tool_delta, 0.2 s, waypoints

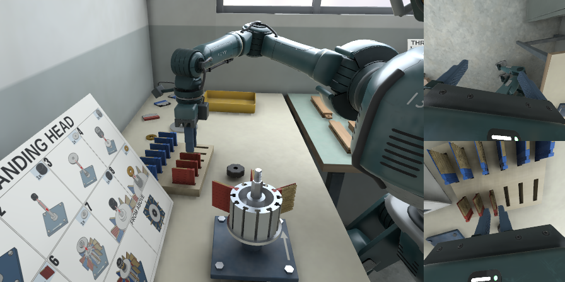R -52 359 686, 1 100 1, 16 -1 99, 19. L 488 275 -75, 1 100 0, -90 1 43, 110. Base. Camera 449, 0 45 89, 100 0 0

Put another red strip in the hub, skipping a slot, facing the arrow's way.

R500500516 L500500500 B500500500
